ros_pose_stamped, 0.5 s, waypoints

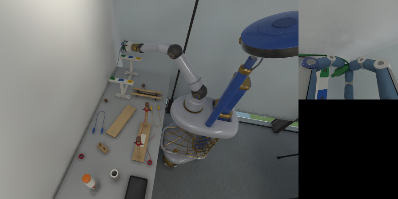R 743 -363 317, 79 -48 -38, -36 -86 35, 10, tips 0 -17 134, 7 6 131, -10 7 131. Base. Camera 308 847 1175, 8 -62 -78, -98 -19 5
pose: {position: {x: 0.7425, y: -0.3627, z: 0.3165}, orientation: {x: 0.829, y: -0.067, z: 0.494, w: 0.252}}
gripper: {position: 0.0098}
thumb: {thumb_x: 0.0000, thumb_y: -0.0171, thumb_z: 0.1340}
index: {index_x: 0.0072, index_y: 0.0058, index_z: 0.1312}
middle: {middle_x: -0.0098, middle_y: 0.0075, middle_z: 0.1311}
base: {forward: 0.0000, left: 0.0000, turn_left: 0.000}

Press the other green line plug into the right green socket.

pose: {position: {x: 0.7616, y: -0.3809, z: 0.2625}, orientation: {x: 0.816, y: -0.069, z: 0.520, w: 0.242}}
gripper: {position: 0.0000}
thumb: {thumb_x: 0.0000, thumb_y: -0.0102, thumb_z: 0.1300}
index: {index_x: 0.0042, index_y: 0.0022, index_z: 0.1289}
middle: {middle_x: -0.0068, middle_y: 0.0044, middle_z: 0.1291}
base: {forward: 0.0000, left: -0.0001, turn_left: 0.000}
